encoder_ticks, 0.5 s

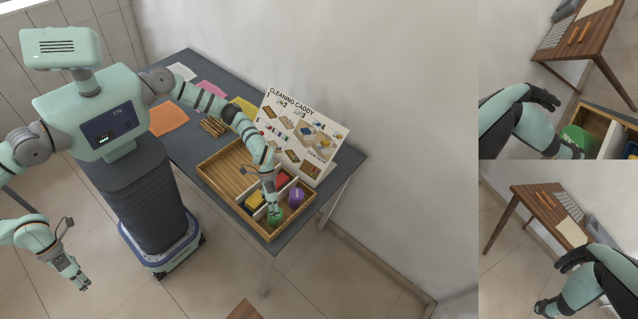R joints 10 80 -10 133 75 -82 75, 399 -333 986, -1 0 -100, 100 0 -1, 54, tips 13 7 105, 18 73 105, 3 75 105. L joints 49 45 -27 79 78 -78 24, 615 262 952, 1 1 -100, -92 39 0, 68, tips 13 1 105, 18 -80 105, 3 -80 106. Torso joints 288. Base. Camera 908 -164 1858, -45 43 -78, 69 72 0
2162,2963,1939,3564,2903,1117,2902,54,13,7,105,18,73,105,3,75,105,2605,2561,1738,2945,2934,1160,2322,68,13,1,105,18,-80,105,3,-80,106,288,0,0,2048

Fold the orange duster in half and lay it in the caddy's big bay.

2429,2754,1692,3539,2861,879,3090,54,13,7,105,18,72,105,3,73,105,2565,2528,1695,3153,2812,1035,2668,68,13,1,105,18,-80,105,3,-81,106,288,0,0,2048
